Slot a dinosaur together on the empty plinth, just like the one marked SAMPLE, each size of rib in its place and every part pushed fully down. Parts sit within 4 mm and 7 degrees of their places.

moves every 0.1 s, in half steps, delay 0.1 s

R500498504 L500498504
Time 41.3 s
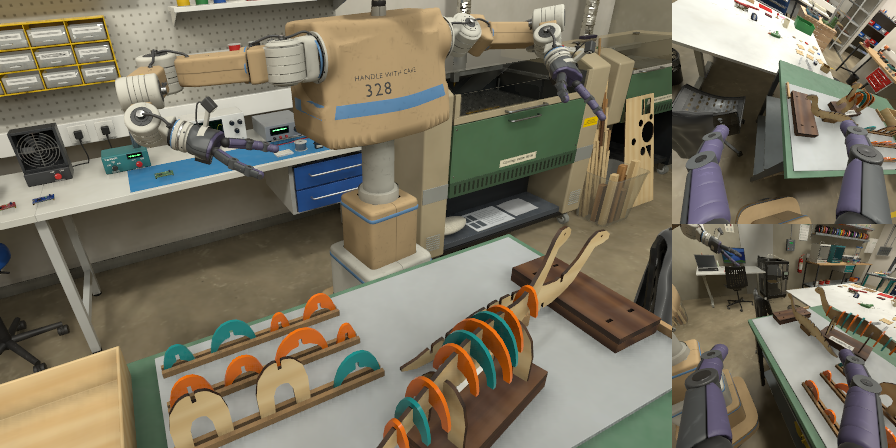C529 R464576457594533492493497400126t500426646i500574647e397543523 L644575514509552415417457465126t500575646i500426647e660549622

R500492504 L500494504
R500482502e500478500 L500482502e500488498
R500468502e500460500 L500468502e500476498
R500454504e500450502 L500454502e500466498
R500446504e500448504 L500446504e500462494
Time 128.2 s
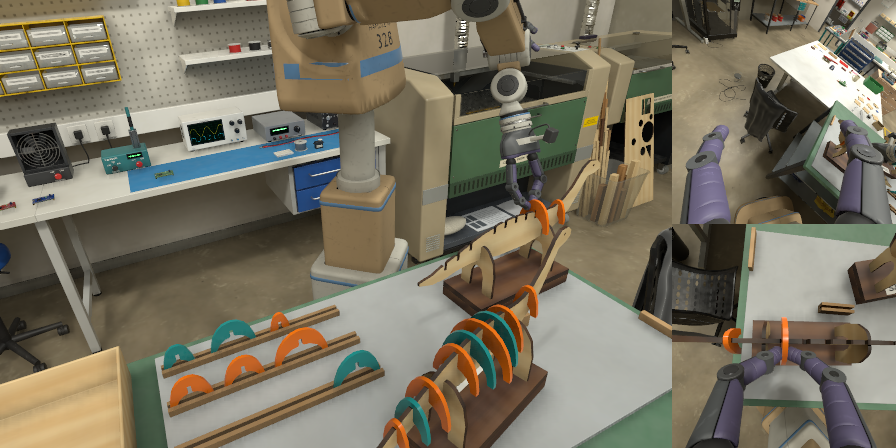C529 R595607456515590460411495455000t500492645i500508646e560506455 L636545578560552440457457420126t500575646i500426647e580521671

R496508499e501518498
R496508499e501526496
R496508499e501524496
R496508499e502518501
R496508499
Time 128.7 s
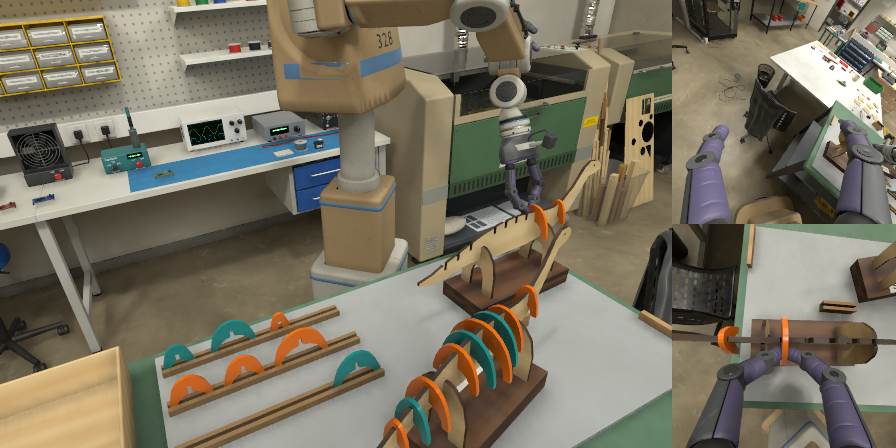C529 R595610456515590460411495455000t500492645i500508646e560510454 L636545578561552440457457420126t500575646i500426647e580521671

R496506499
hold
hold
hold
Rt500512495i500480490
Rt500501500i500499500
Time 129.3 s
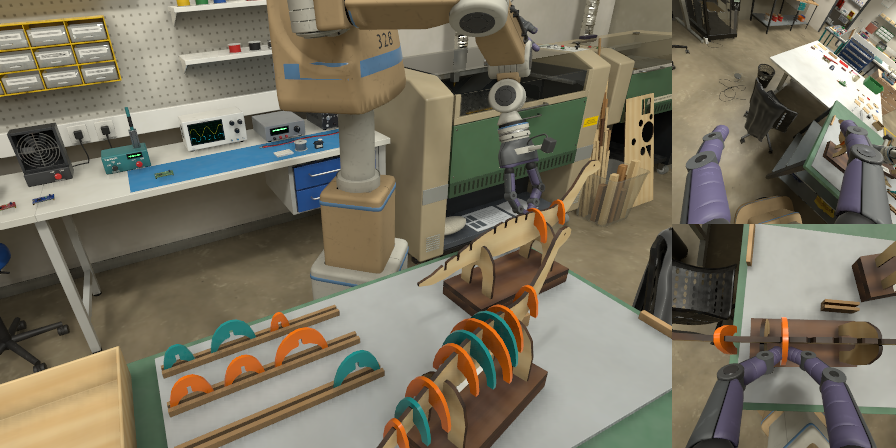C529 R595611455515590460411495455000t500492645i500508646e560511454 L636545578560552440457457420126t500575646i500426647e580521671

Rt500498500i500502500
Rt500496500i500504500
Rt500496499i500503499
hold
Rt500499500i500502500
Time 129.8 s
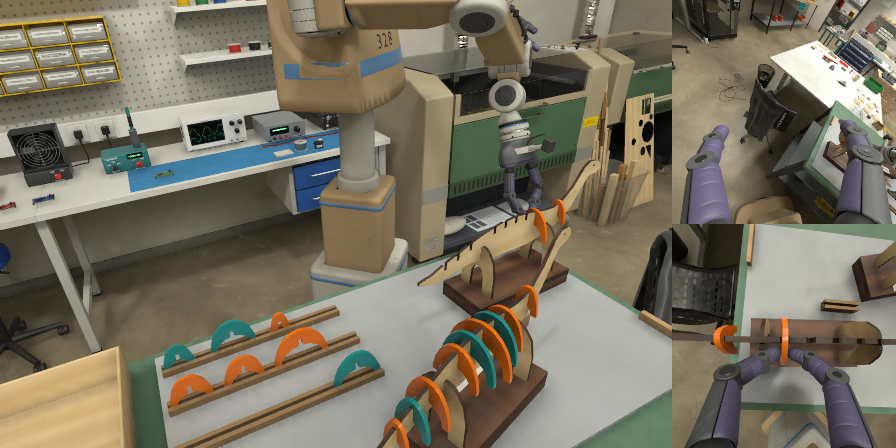C529 R595611455515590460411495455008t500487645i500512646e560511454 L636545578560552440457457420126t500575646i500426647e580521670

Rt500499501i500502500
R494488504t500499501
R490470509
R479454509498502499500t500499500
R463446503500506500500
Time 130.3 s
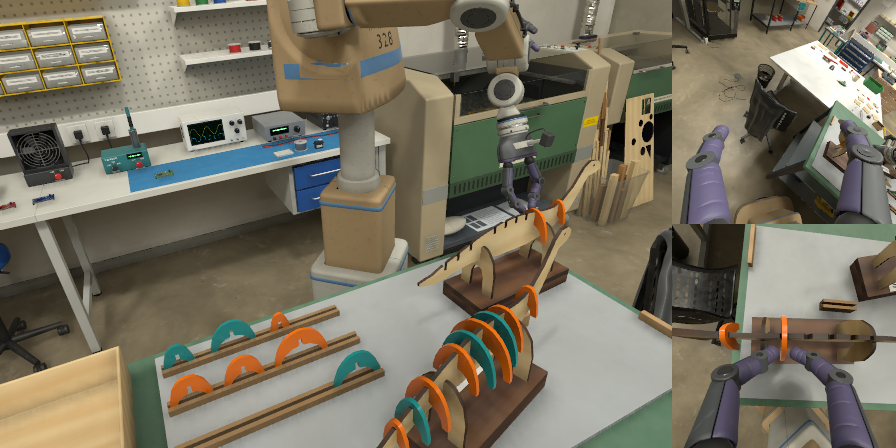C529 R594606457516590460411496455012t500486646i500514646e559507454 L636545578560552440457457420126t500575646i500426647e580521671

R445452486500514500500e489458483
R429470461500524500500e484460475
R426488447499532502500
R431500444499538502500
R439508445498538499500
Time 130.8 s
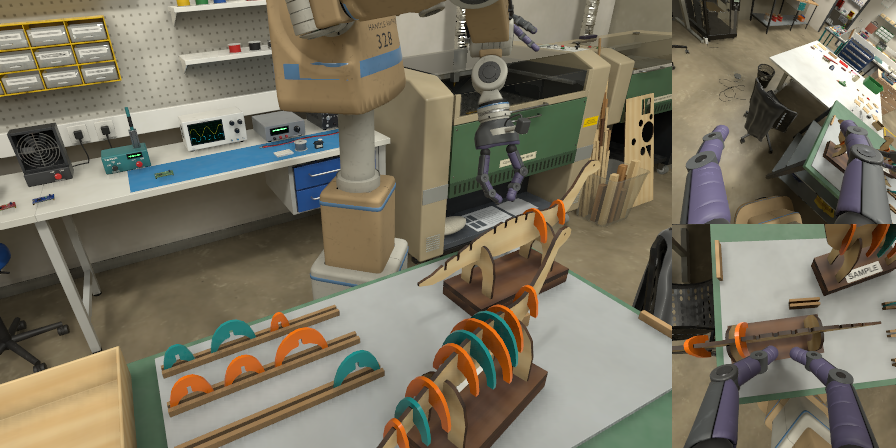C529 R576600446505590457402496480013t500485646i500514646e555500445 L636545578560552440457457420126t500575646i500426647e580521670

R439512445498538499500
R439512445500540500500
R439512445500540500500
R440512443498538499500
R442514444498538499500
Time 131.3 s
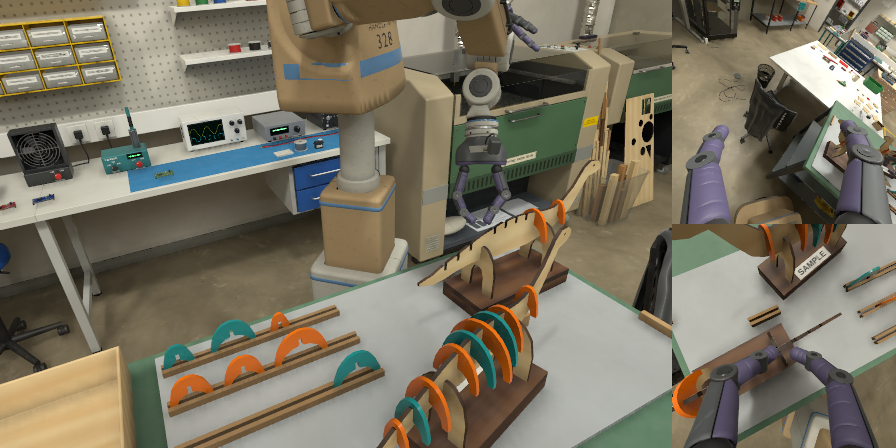C529 R561603433492590457401497513013t500485646i500514646e547503433 L636545578560552440457457420126t500575646i500426647e580521671

R442514444500538500500
R442512444500538500500
R441512446498538499500
R439512445499538497500
R441512446499538497500
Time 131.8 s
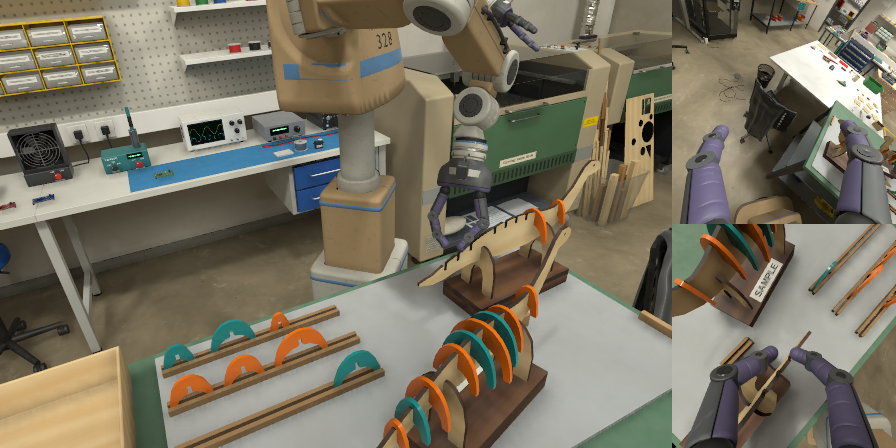C529 R544608417477590462413498549013t500485646i500514646e535506421 L636545578560552440457457420126t500575646i500426647e580521671

R440512443498538499500
R440514443500538500500
R443514447501538498500
R441516446499538497500
R443518447498536499500
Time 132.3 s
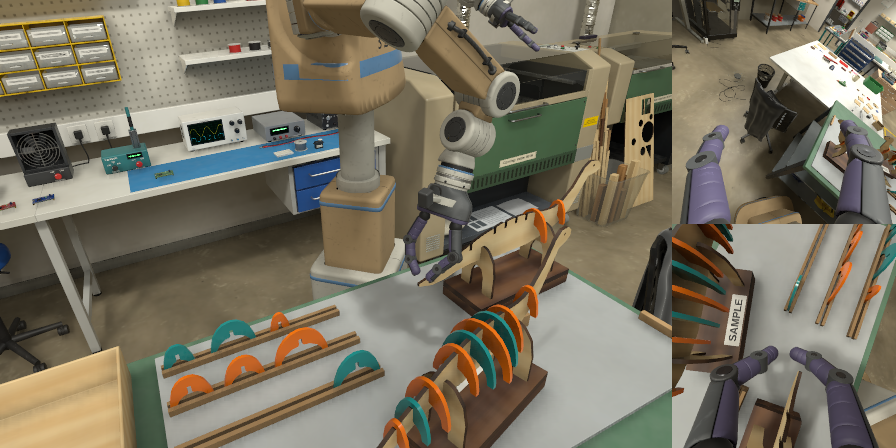C529 R531612404467590471433499574013t500485646i500514646e521509412 L636545578560552440457457420126t500575646i500426647e580521671

R439526445498536499500e451530482
R436534444498536499500e449542483
R436544448498528499500e453542489
R443552459499518497500e466546494
R460548474499508497500e479542499
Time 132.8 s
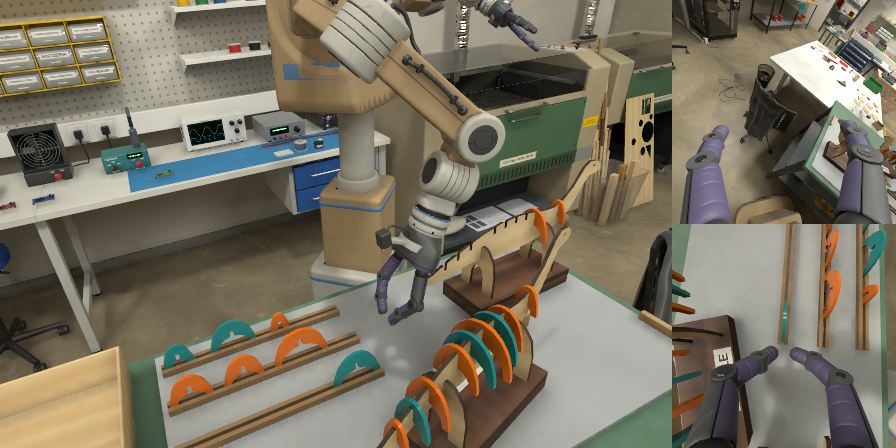C529 R515623390460590481457499590013t500485646i500514646e508519408 L635545577561552440457457420126t500575646i500426647e580521671

R475536486e487532501
R486522497
hold
hold
R497496501
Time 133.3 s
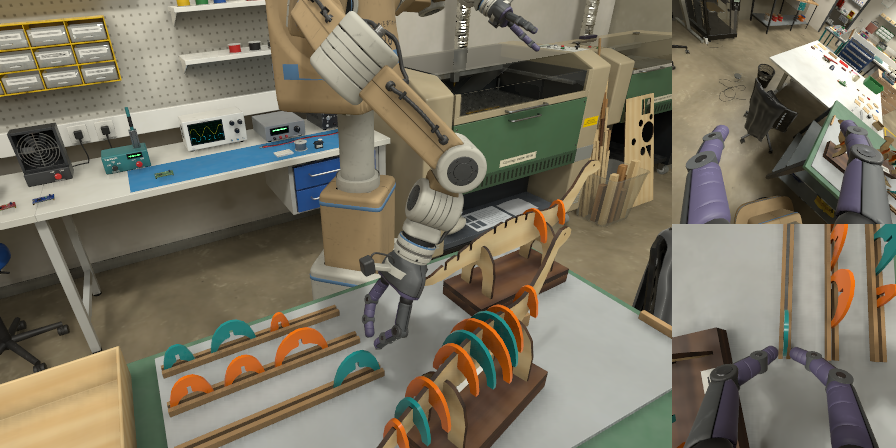C529 R511629388460590481458500591013t500485646i500514646e506524408 L636545577561552440457457420126t500575646i500426647e580521671

hold
R496504500t500498500i500502500
R492516499
R488526498e502526505
R487532495e500530506
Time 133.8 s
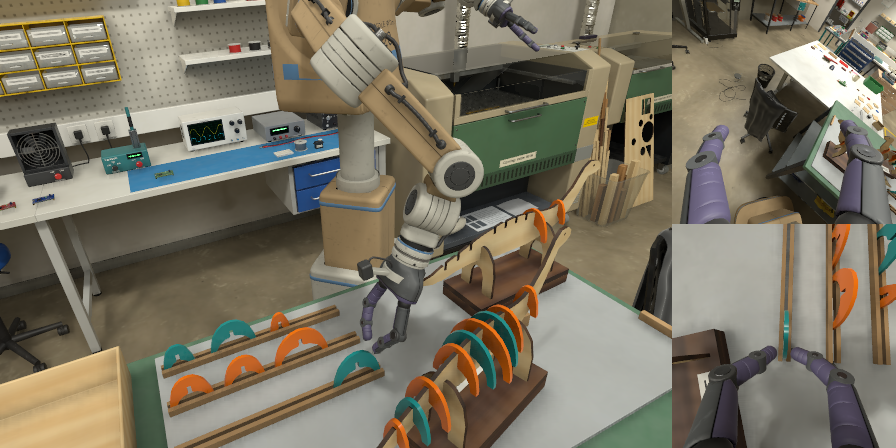C529 R510632388460590481458500591016t500483646i500516646e506526409 L636545578560552440457457420126t500575646i500426647e580521671

R486526497
R490518498
R494508500
hold
hold
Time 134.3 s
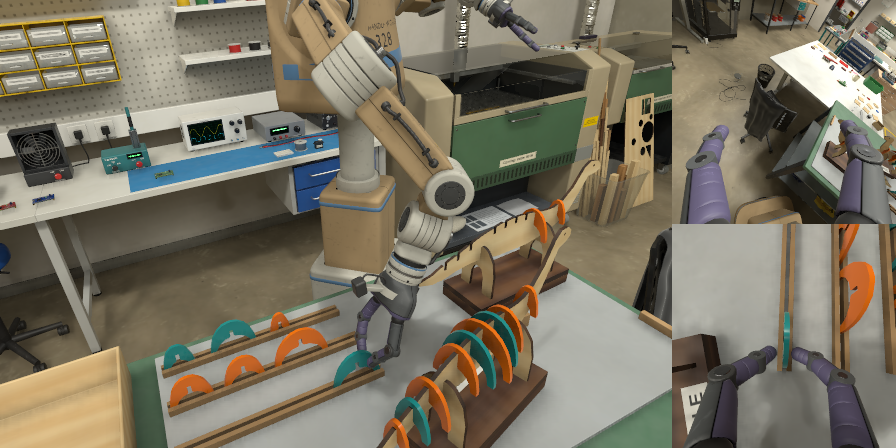C529 R508637387460590481458500591017t500483646i500516646e506530410 L636545577561552440457457420126t500575646i500426647e580521670

hold
hold
R499498504
R500496504
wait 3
Rt500505500i500496500
hold
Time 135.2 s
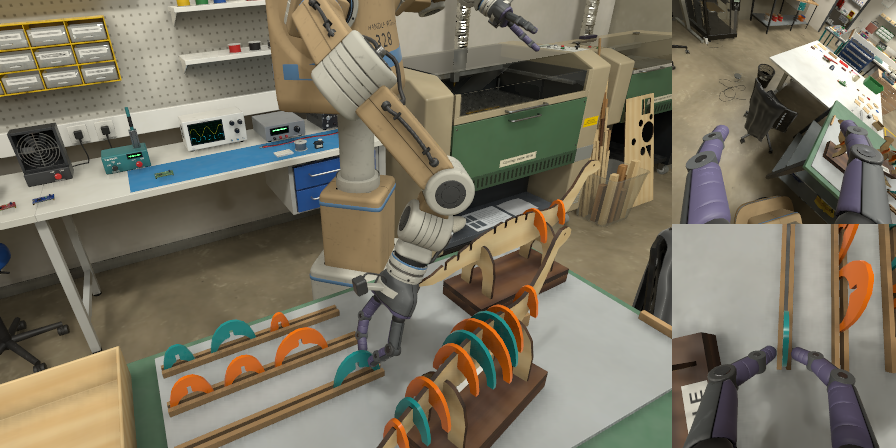C529 R508637387460590481458500591015t500484646i500516646e506530410 L636545577561552440457457420126t500575646i500426647e580521670

Rt500505500i500496500
Rt500505500i500495500
Rt500505500
Rt500505500i500495500
Rt500504498i500493497
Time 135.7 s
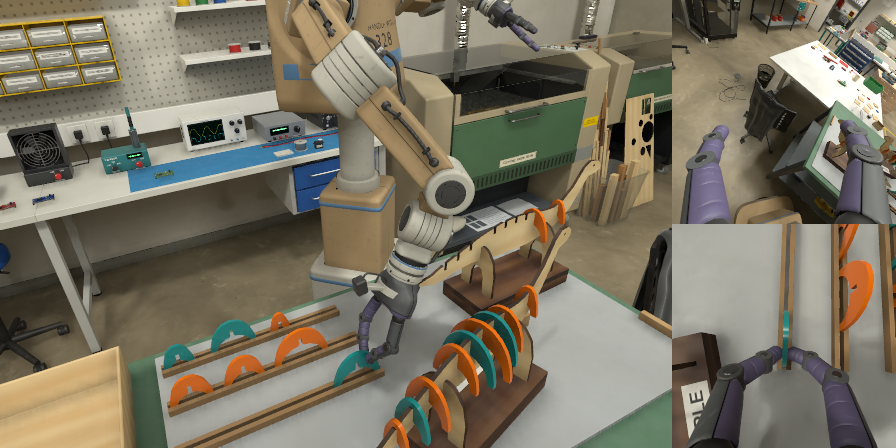C529 R508637387460590481458500591003t500491646i500511647e506530410 L636545578561552440457457420126t500575646i500426647e580521670

Rt500513493i500479489
Rt500521487i500468479
Rt500523486i500466478
R499488502t500523486i500466478
R499468502
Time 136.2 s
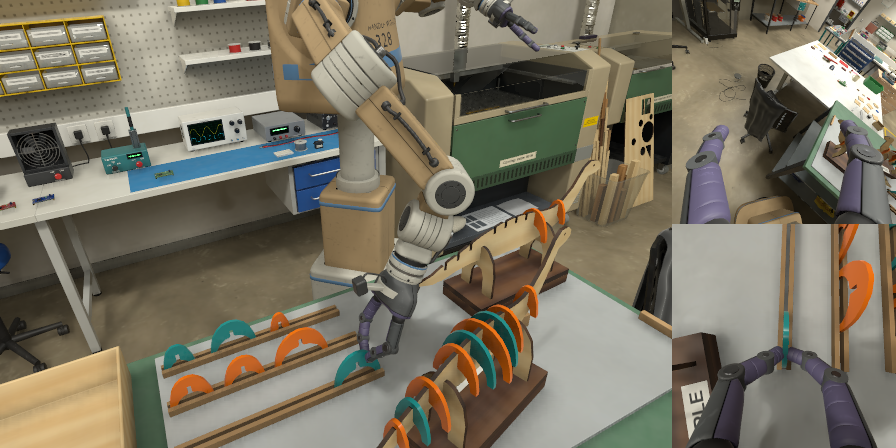C529 R508636387460590481458500591000t500493645i500509646e506529409 L636545577561552440457457420126t500575646i500426647e580521670

R507448505500498500500
R523436513500496500500
R545434523501490498500
R569436532503480499500
R577444535503472499500
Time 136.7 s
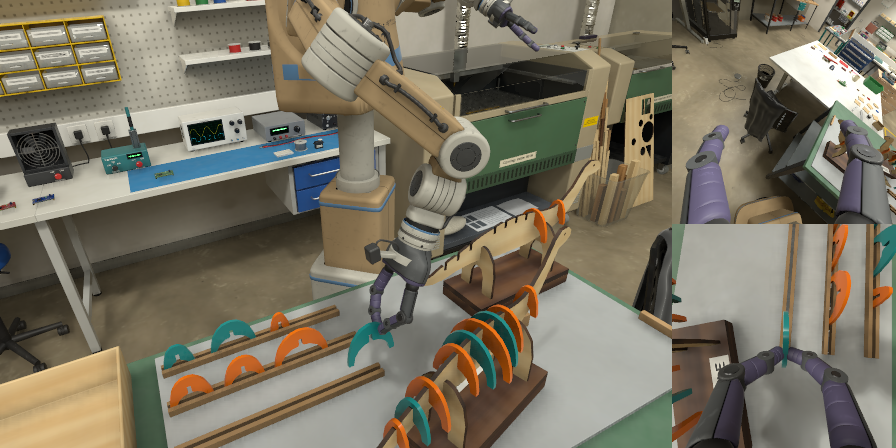C529 R518621391464591479450500587000t500493645i500509646e505521408 L635545577561552440457457420126t500575646i500426647e580521670

R577452535503466497500e542470507
R572456536504462495500e546466509
R566462534505462498500e547464511
R566462535505462498500e546466513
R566460535503464497500
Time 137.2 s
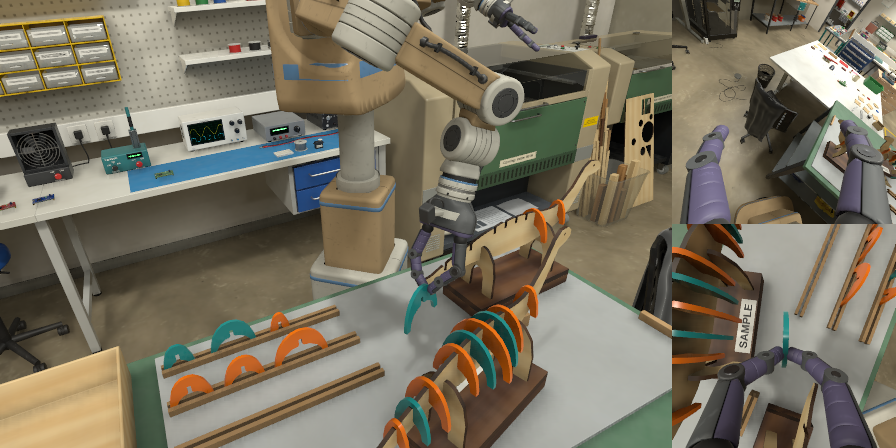C529 R538610400475593472424499565000t500493645i500509646e516512410 L636545578560552440457457420126t500575646i500426647e580521670

R568460541503462499500
R563462543503462499500e547466522
R562462547503462499500e550462527
R557462547502464501500e547468528
R556462551501462503500e552466537
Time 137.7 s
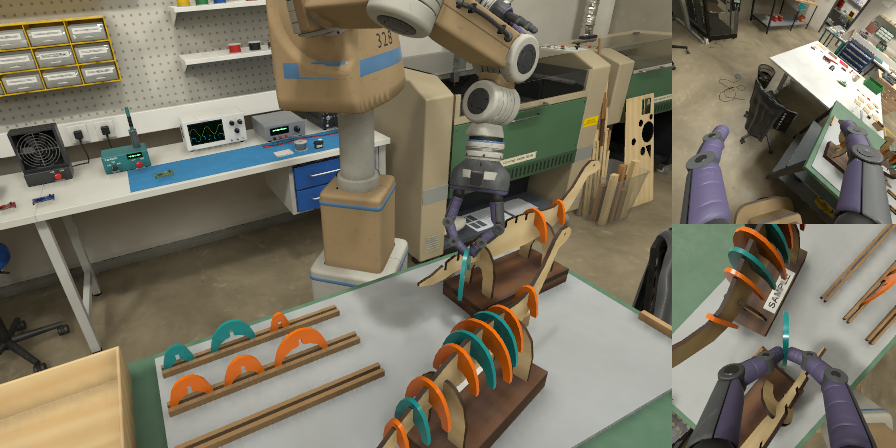C529 R557599413488593466405499531000t500493645i500509646e527504416 L636545578561552440457457420126t500575646i500426647e580521671

R555460553499462502500e548462537
R552462556497464501500e545470538
R548462559497464501500e545464545
R546462560497462501500e543456550
R545462562496462500500
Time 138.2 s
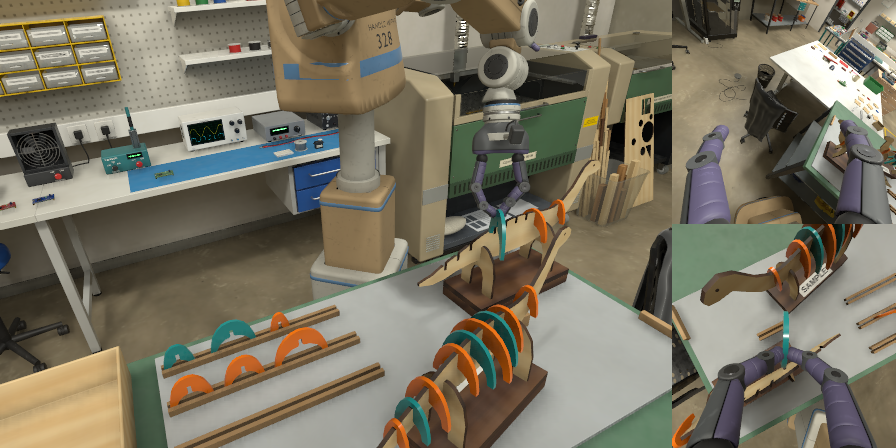C529 R571590427498592462400498500000t500493645i500509646e540493427 L636545578561552440458457420126t500575646i500426647e580521671

R543466563496464500500
R542470565496462500500e538470559
R541480567494464500500e537470565
R544490570494464498500e540486569
R542514565494470498500
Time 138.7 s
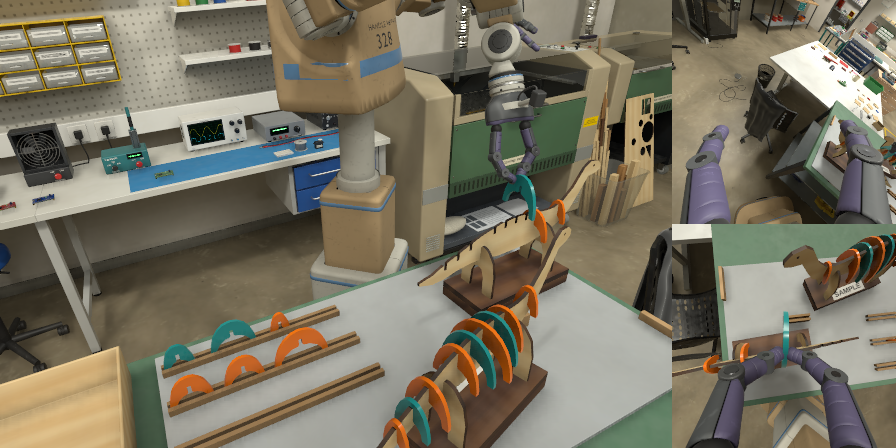C529 R584584445512590458406497466000t500493645i500509646e550486443 L636545578560552440457457420126t500575646i500426647e580521671

R532544552496478499500
R522562534499484497500
R510562514e521558512
R500552504501496498500e513550505
R496536500e507534503
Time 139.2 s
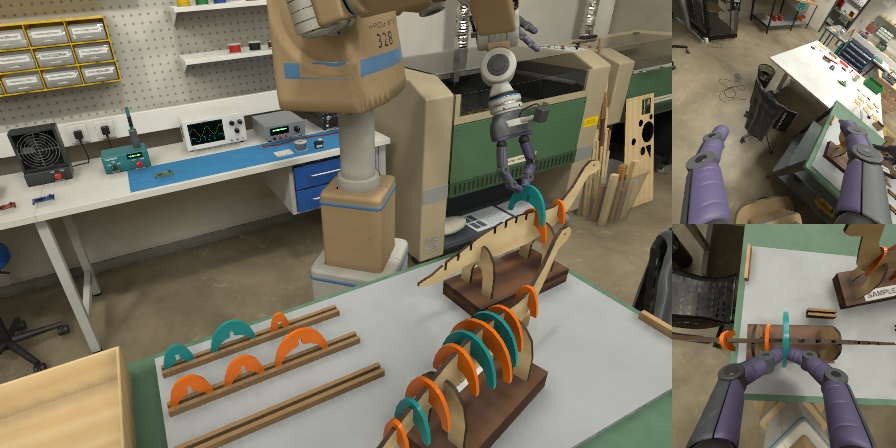C529 R590599453517589458411496455000t500493645i500509646e557498451 L636545578561552440457457420126t500575646i500426647e580521670

R494518498
R496504499
hold
hold
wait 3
R495498496
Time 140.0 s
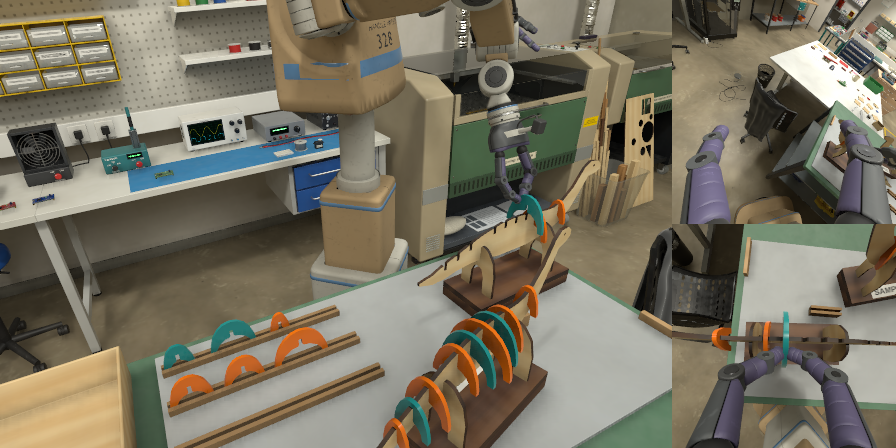C529 R589601453518589459411497454000t500493645i500509646e558500451 L636545578560552440457457420126t500575646i500426647e580521671

hold
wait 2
R496500499
R496506499501498498500
R496508499
R496508499
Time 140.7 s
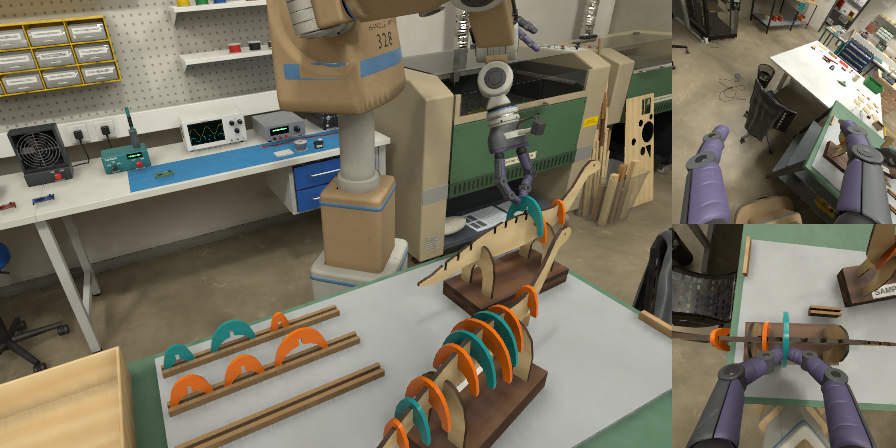C529 R589602453519589459411497454000t500493645i500509646e557501450 L636545578560552440457457420126t500575646i500426647e580521671

R496508500
R496510500
R496510499
R496510499
R496510499
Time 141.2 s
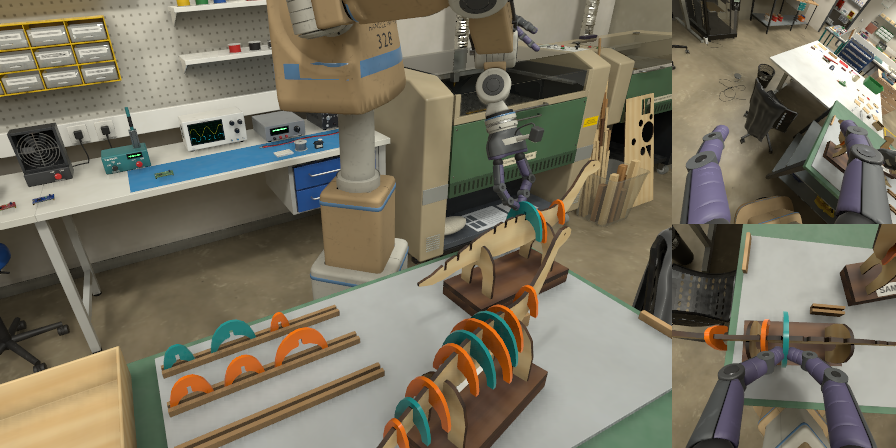C529 R589605453519589459411497454000t500493645i500509646e558504451 L636545578560552440457457420126t500575646i500426647e580521671

R496510499
R496508499
R496508499
R496508499
R496508499
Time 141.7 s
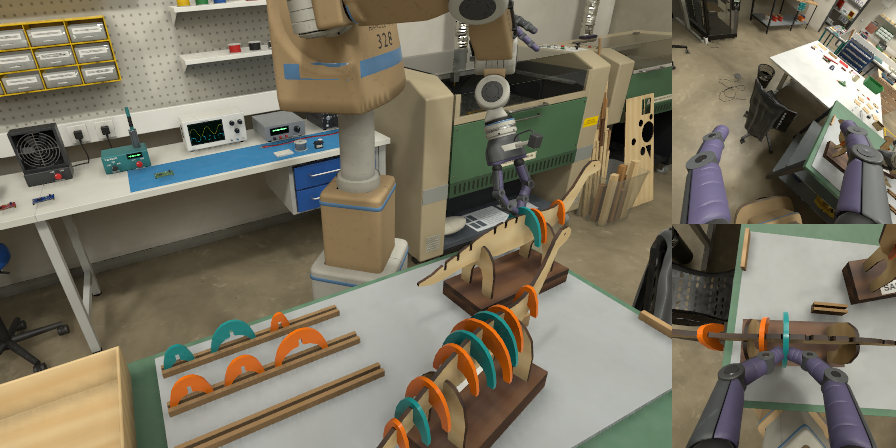C529 R589608453519589459411497454000t500493645i500509646e558506451 L636545578560552440457457420126t500575646i500426647e580521671

R498506499
hold
hold
hold
Rt500511495i500481491
Rt500499500i500499500
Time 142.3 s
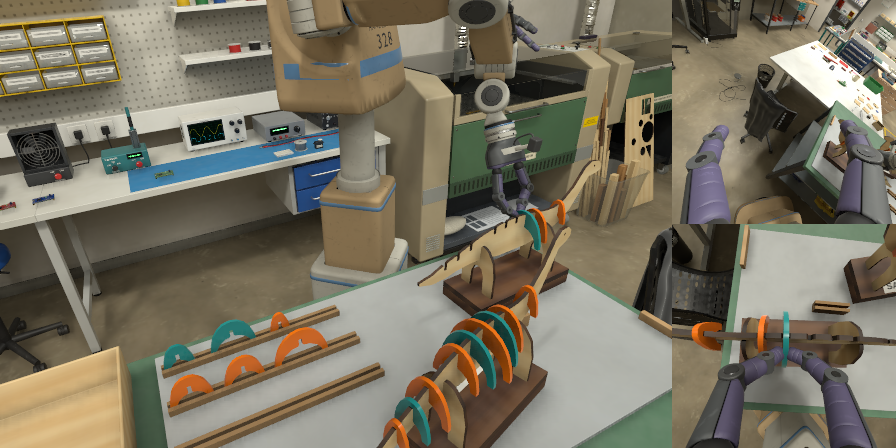C529 R589610453519589459411497454000t500493645i500509646e558507451 L636545578560552440457457420126t500575646i500426647e580521670

Rt500498500i500502500
Rt500497500i500504500
hold
hold
Rt500497500
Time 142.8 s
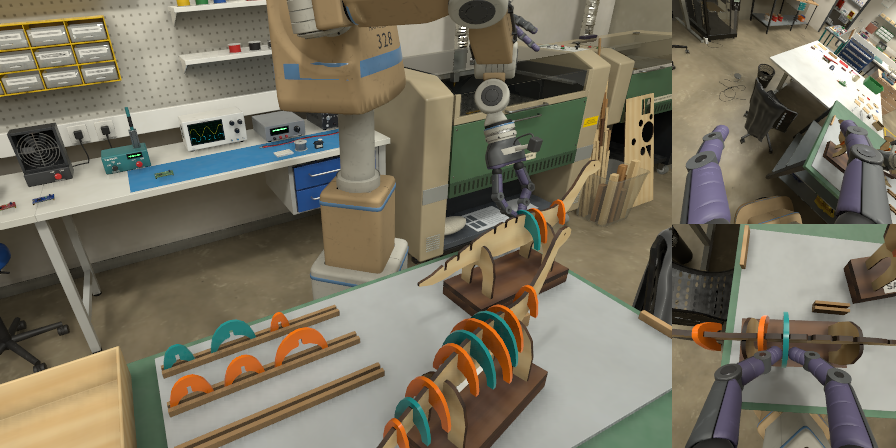C529 R589610453519589459411498454008t500489645i500513646e558507451 L636545578560552440457457420126t500575646i500426647e580521670

Rt500497500
R493488502i500501500
R486474508t500498500
R471466504
R450470492500504500500t500499501
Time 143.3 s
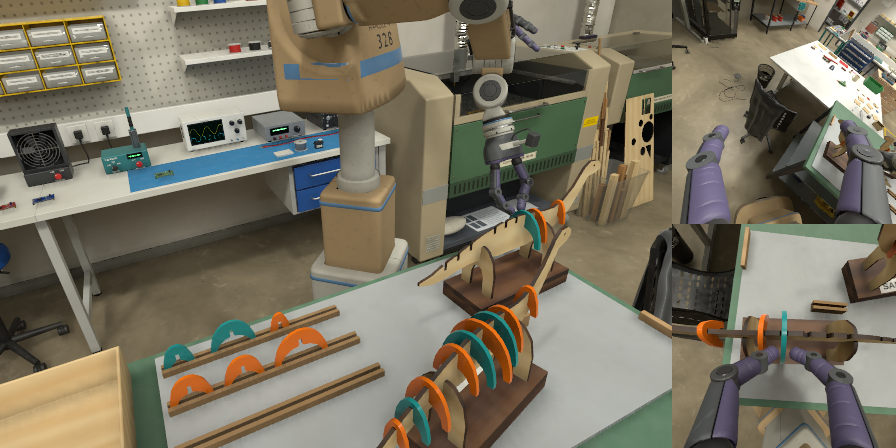C529 R586606454519589459411498454012t500485645i500514646e558504450 L636545578560552440457457420126t500575646i500426647e580521671

R428484475504510501500
R410496462507520503500
R404504453509528504500
R409508453511532504500
R414510455513534505500
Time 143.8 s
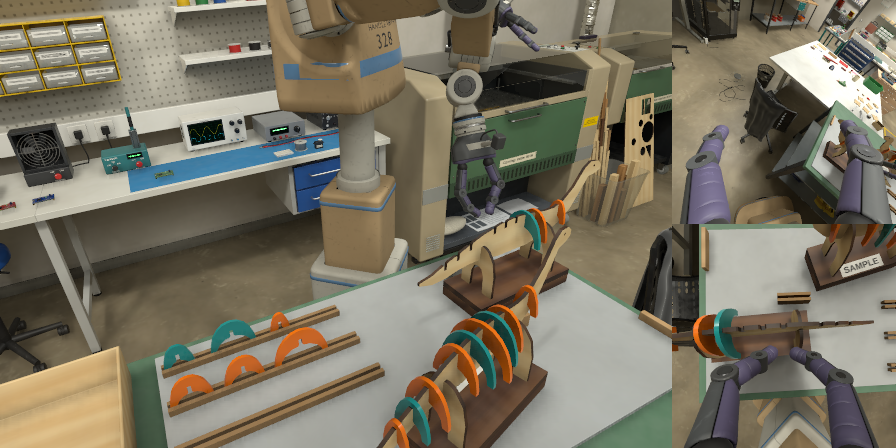C529 R562605444509593464403499474013t500485646i500514646e549502435 L636545578560552440457457420126t500575646i500426647e580521670

R420510457514536503500e445500437
R418510456512538502500e432508430
R416512456510538502500e420520427
R415512453508538501500e412524433
R415514453509538499500e400526437
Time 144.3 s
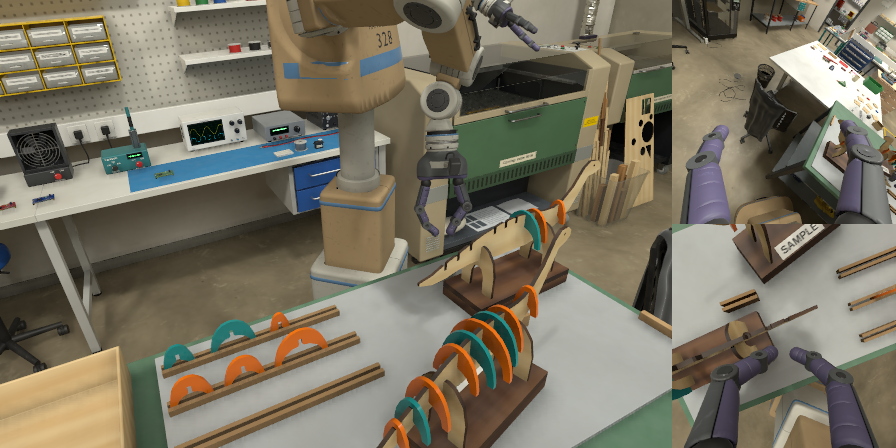C529 R543608433498596471400499505013t500485646i500514646e530506417 L636545578560552440457457420126t500575646i500426647e580521671

R415512453507538498500e391526444
R414512455504536500500e395522456
R416514456500536500500e395528467
R416512456498538499500e393526479
R414512455497538501500e394522488
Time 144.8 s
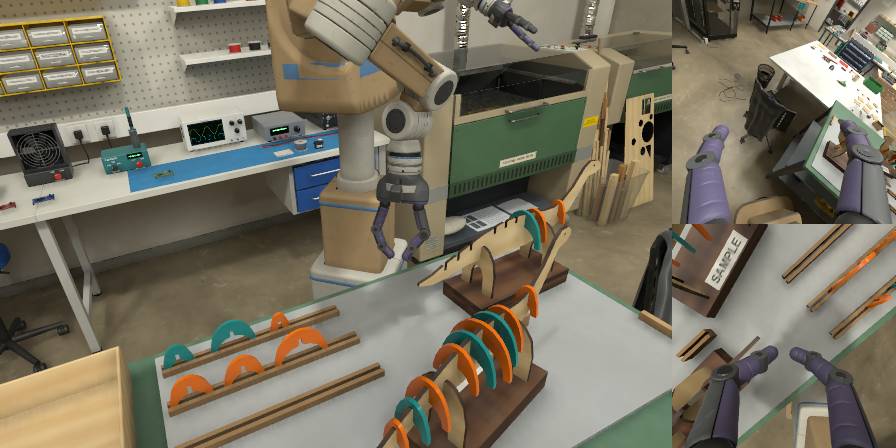C529 R518613420489597477409500542013t500485646i500514646e499512406 L636545578560552440457457420126t500575646i500426647e580521671

R416512458497538503500e403518496
R416512456494538504500e413516504
R418512456492536504500
R418512456492536505500
R419512459491536507500
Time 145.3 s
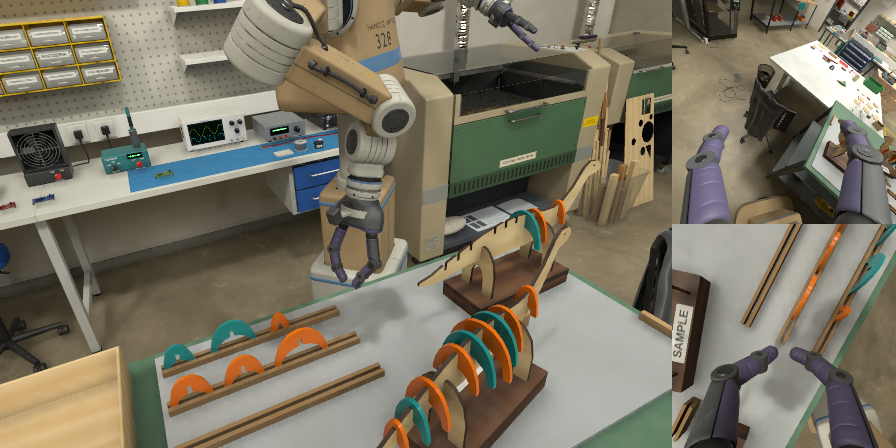C529 R498616409479595478427499568013t500485646i500514646e476516407 L635545577560552440457457420126t500575646i500426647e580521670

R419512459490536509500
R419514459490536509500
R416518456492532510500
R411522454495528509500
R412528456495522507500
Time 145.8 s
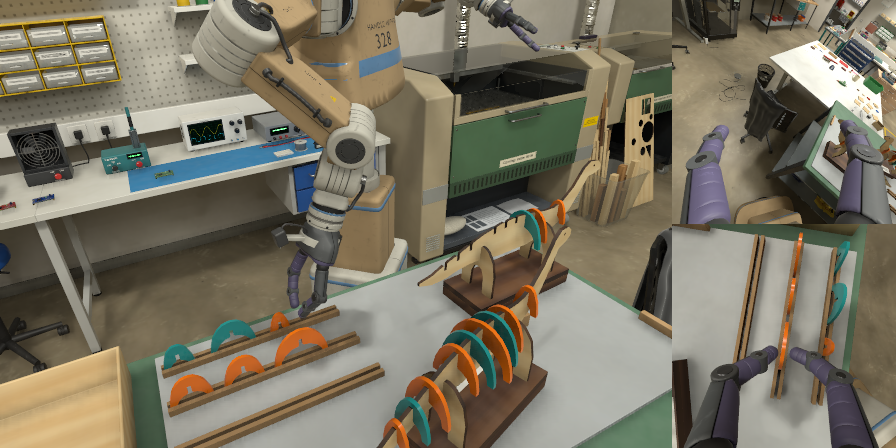C529 R472623396463591481454499589013t500485646i500514646e467516410 L636545577560552440457457420126t500575646i500426647e580521670

R426534464496514505500
R448532474
R470528484
R485518494
R495506502
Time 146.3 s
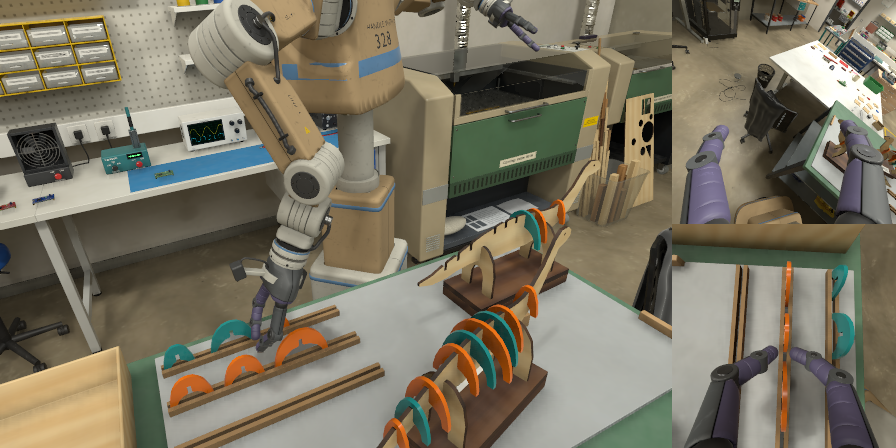C529 R463630390460590482457499590013t500485646i500514646e468517409 L636545577560552440457457420126t500575646i500426647e580521670

hold
hold
hold
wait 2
R500498504
R502498505
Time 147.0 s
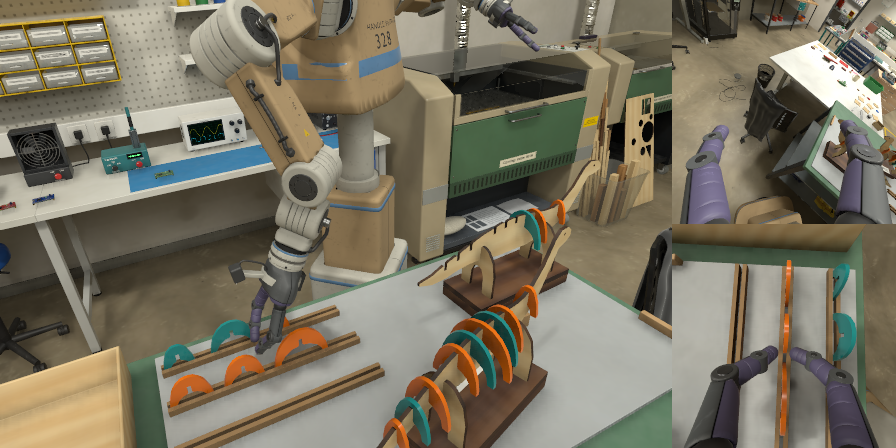C529 R462630390461590482457500590013t500485646i500514646e468517410 L636545577561552440457457420126t500575646i500426647e580521670

hold
hold
hold
R492510499t500499500i500502501
R486524497
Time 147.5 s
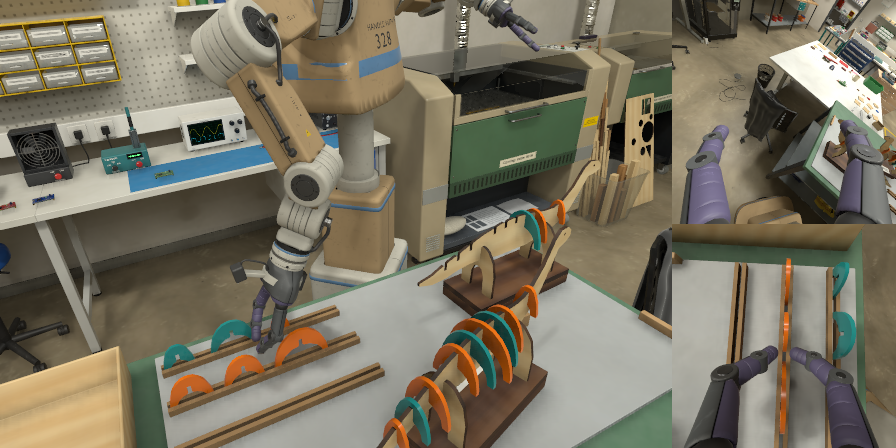C529 R462631391461590482457500590013t500485646i500514646e469518409 L635545577561552440457457420126t500575646i500426647e580521670

R485530494
R485532494
R486524497e510516502
R489514500
hold
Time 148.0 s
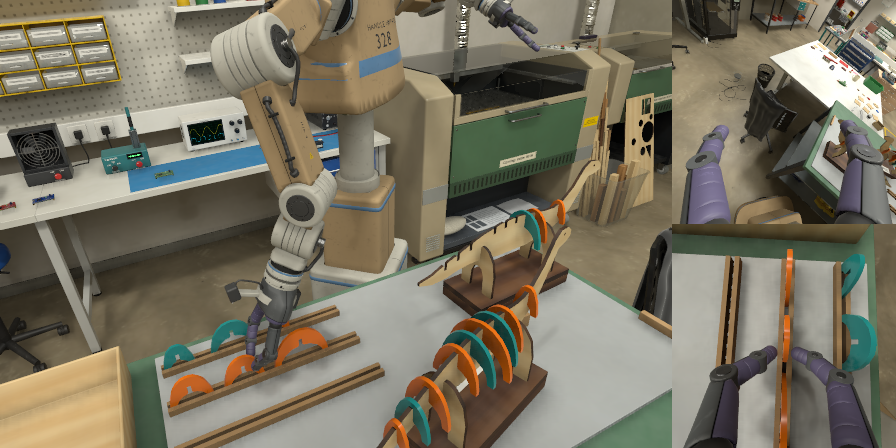C529 R459639389461590482457500590015t500484646i500516647e474522408 L635545577561552440457457420126t500575646i500426647e580521670

hold
hold
hold
Rt500506500i500494500
hold
Rt500506500i500494500
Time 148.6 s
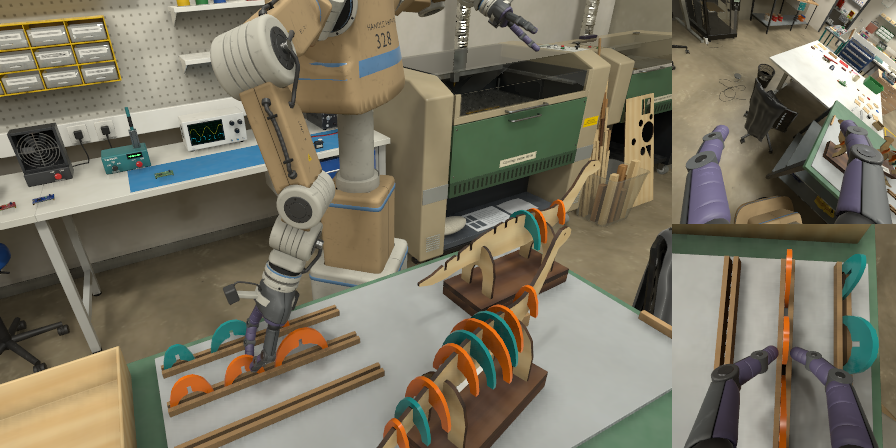C529 R459639389461590482457500590006t500489646i500511647e474522408 L636545577561552440457457420126t500575646i500426647e580521670

Rt500506499i500494499
Rt500504499i500496499
Rt500509495i500485493
Rt500518490i500472484
Rt500524485i500463475
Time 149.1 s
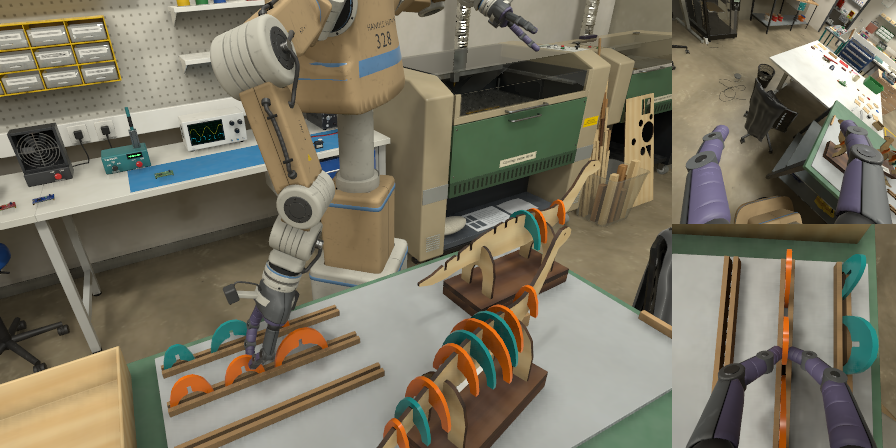C529 R459639389461590482457500590000t500492645i500509646e474522408 L636545577561552440457457420126t500575646i500426647e580521670

R499488502t500523486i500464476
R499470502i500465477
R506450500
R520438497
R545440493
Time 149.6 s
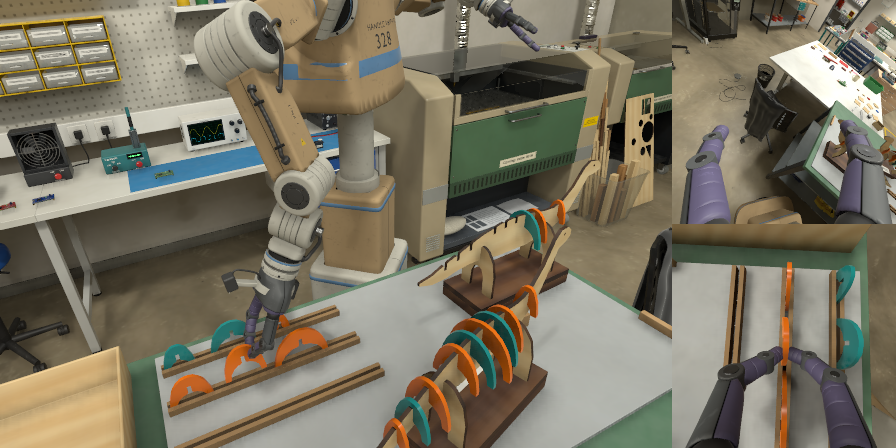C529 R461630389461590482457500590000t500493645i500509646e467517410 L635545577561552440457457420126t500575646i500426647e580521670

R574450490
R596460485
R604466486500500500500
R605468488501494498500
R601470493501484496500
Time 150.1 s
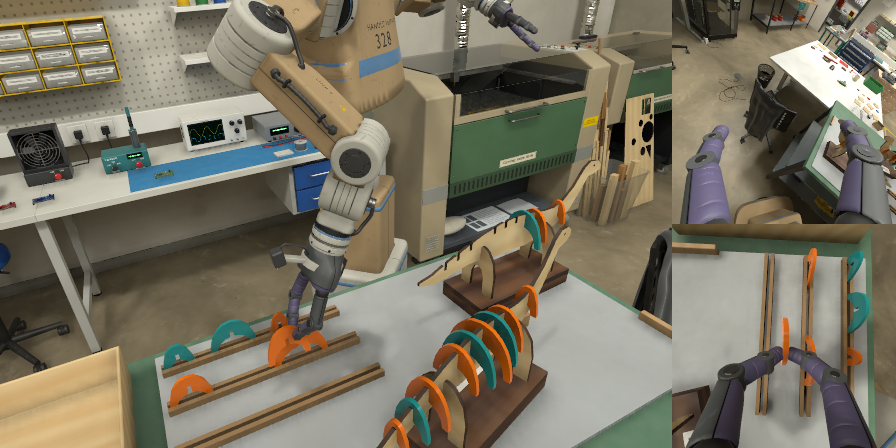C529 R485620385462591481456500590000t500493645i500509646e476517407 L636545577560552440457457420126t500575646i500426647e580521670

R599468497505476493500
R589470501505470491500
R581472505508466490500
R579472506508464490500
R577472510507464492500
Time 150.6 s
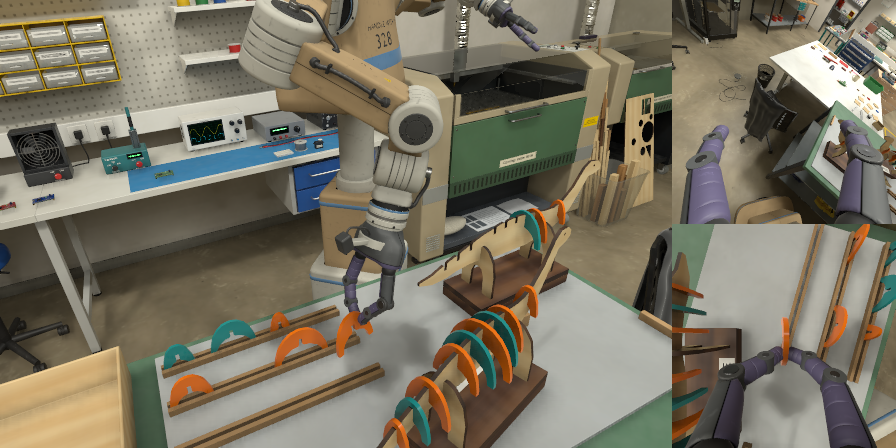C529 R512612385477595478430500571000t500493645i500509646e484517406 L635545577561552440457457420126t500575646i500426647e580521671

R576472514507464494500
R577472518506464496500
R574472524506464496500e546488498
R576470531506464496500e548478499
R571470538504464500500e553474501
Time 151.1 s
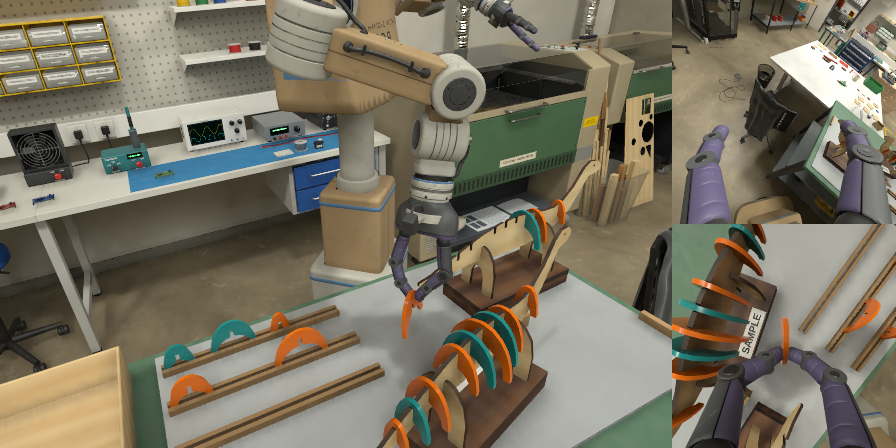C529 R531606390487597477412499547000t500493645i500509646e494514406 L636545577561552440457457420126t500575646i500426647e580521670

R569470545502464501500e560468505 Le503502499
R565470550500464500500e561470508
R561470555497462501500e560472512
R551474562497464501500e561472514
R547476569496464500500e561468519 Le504508495
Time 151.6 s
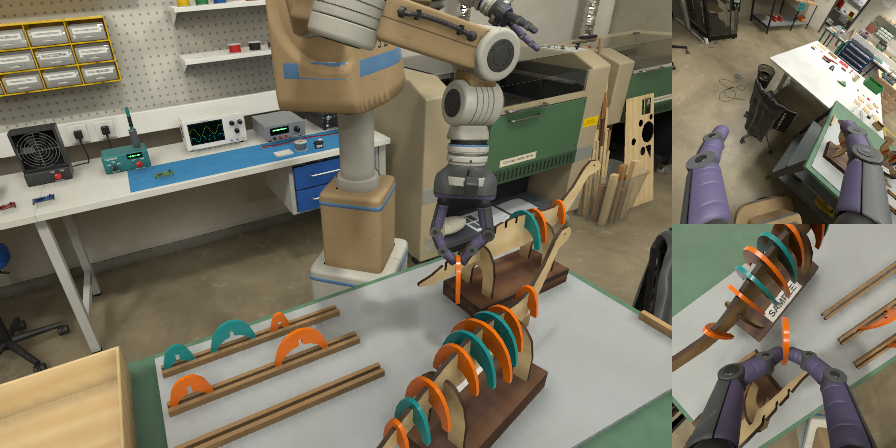C529 R549599403494596473401498514000t500493645i500509646e509506408 L636545577561552440457457420126t500575646i500426647e579520671

R540476570493464502500e564466524
R537476572491464501500e566466529
R535476571491466501500t500522488i500464476e571464538
R535476573489466500500e574470543
R535476573490464498500e574466553
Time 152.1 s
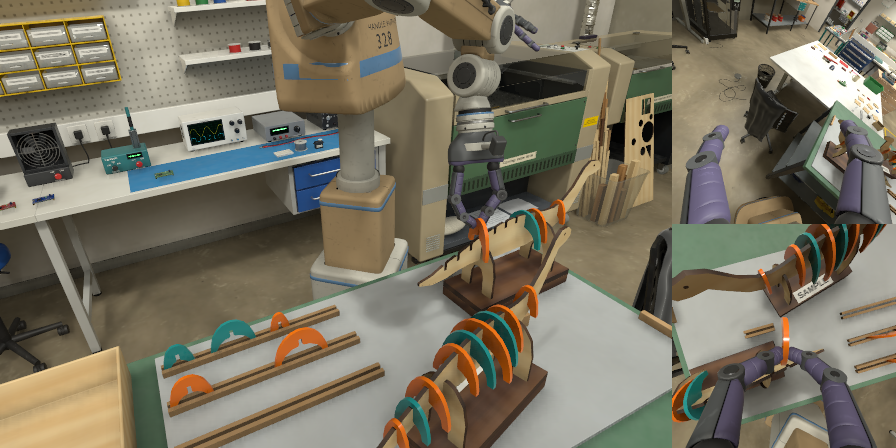C529 R561592424506593464402497478000t500493645i500509646e527497417 L636545578561552440458457420126t500575646i500426647e580521671

R535480573490466498500e575468562
R536482575490470498500e577466574
R533498570491474496500e572480576
R527522559493480497500e563512564
R516544538496490499500e545534540
